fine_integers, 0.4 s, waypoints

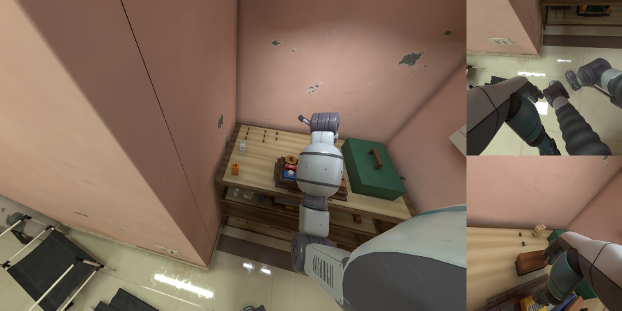R 543 -618 883, 0 0 -100, 17 -99 0, 69, tips 22 13 153, 34 102 155, 9 102 155. L 74 144 673, -78 -5 -63, -63 -3 78, 119, tips 21 14 152, 30 -130 154, 6 -130 154. Base. Camera 169 -27 1477, 62 -24 -75, -36 -93 0
54311,-61798,88294,-31302,-2659,-14,6872,2159,1315,15317,3374,10228,15466,918,10227,15472,7366,14391,67323,17222,-16398,-7730,11900,2141,1351,15194,2993,-12960,15360,576,-13011,15448,0,0,0

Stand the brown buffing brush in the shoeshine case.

56278,-65473,87057,-29637,-10444,-118,6865,2170,1286,15316,3373,10250,15467,916,10246,15475,7372,14380,67374,17195,-16411,-7721,11900,2137,1348,15195,2993,-12955,15361,576,-13006,15449,-15,10,1
